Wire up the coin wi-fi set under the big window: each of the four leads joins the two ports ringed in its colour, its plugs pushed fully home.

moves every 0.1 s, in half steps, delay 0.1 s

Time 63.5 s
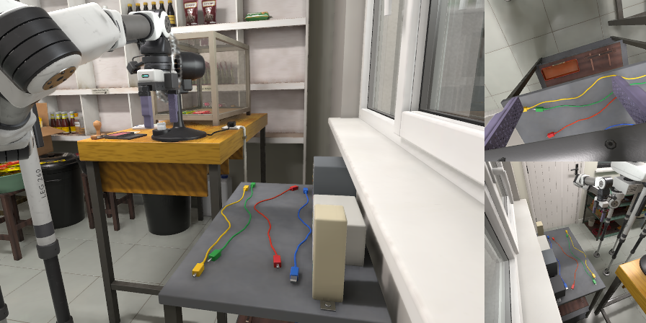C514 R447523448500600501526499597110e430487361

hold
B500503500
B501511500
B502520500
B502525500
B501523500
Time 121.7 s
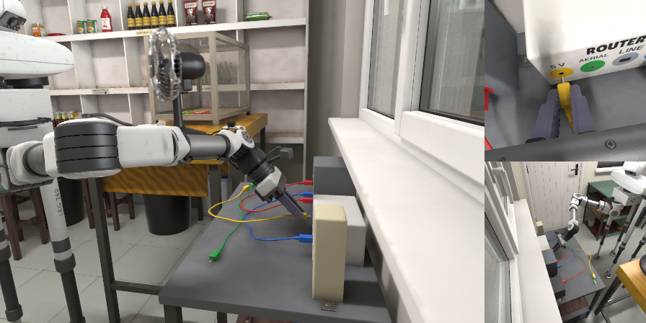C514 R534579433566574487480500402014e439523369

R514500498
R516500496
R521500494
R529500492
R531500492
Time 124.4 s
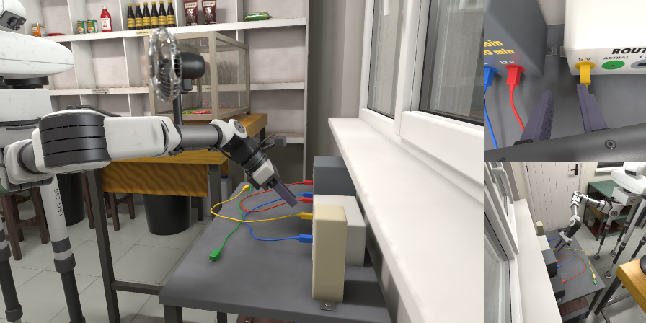C514 R529572442567574503504500400030e436520367

R460498598500464500500
R460500601501464501500
R459502599501464501500
R459500599500464500500
R459500599500464500500
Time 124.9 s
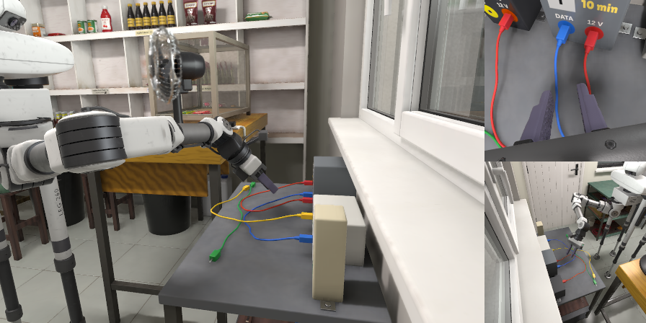C514 R517572468562574524536500407030e440521371

R460500601500464500500e526500536
R459500599500464500500e526498539
R459500599501464501500
R460506598501466501500
R460518595500466500500
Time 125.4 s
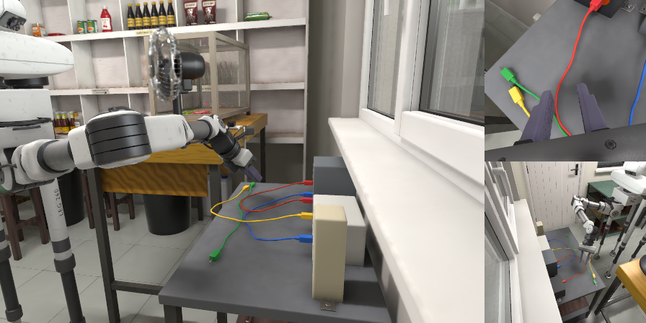C514 R507572491552574541562500421030e447522381

R462526582500464500500
R468532563500464500500
R478530540500470500500
R485522522501480501500
R494510508501488501500
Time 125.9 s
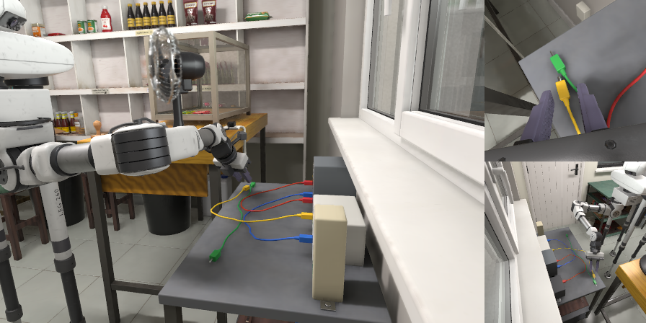C514 R497579511536575556584500446030e453528390

hold
hold
hold
R501510504
R504520513501502499500
R507528519
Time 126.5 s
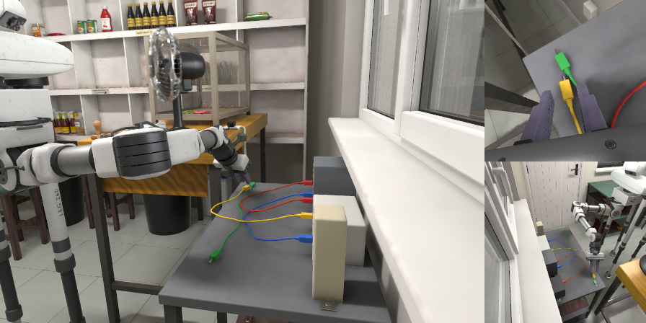C514 R497581512534574557586500449030e454530390

R507528519
R505522511
R501512504499500499500
hold
hold
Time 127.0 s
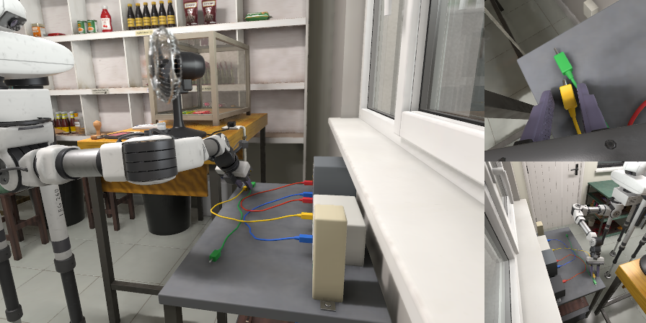C514 R498586515535574558585500448030e455533394

hold
R500500500500500500470
hold
hold
hold
